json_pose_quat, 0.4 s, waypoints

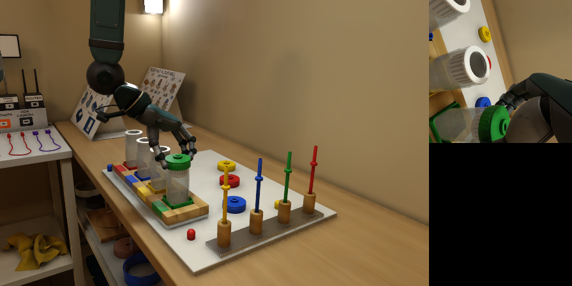R 463 -147 152, 11 -46 -88, 97 23 1, 51, tips 14 14 124, 21 79 125, 4 80 125. Base. Camera 137 -797 418, 53 80 -30, 84 -55 2
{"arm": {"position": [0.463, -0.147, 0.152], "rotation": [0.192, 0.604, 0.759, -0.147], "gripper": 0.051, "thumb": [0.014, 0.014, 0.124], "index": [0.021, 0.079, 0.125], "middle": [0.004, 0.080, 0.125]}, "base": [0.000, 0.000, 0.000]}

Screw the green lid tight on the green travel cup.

{"arm": {"position": [0.465, -0.148, 0.151], "rotation": [0.084, 0.716, 0.687, -0.087], "gripper": 0.036, "thumb": [0.019, 0.055, 0.111], "index": [0.020, 0.050, 0.118], "middle": [0.004, 0.063, 0.121]}}
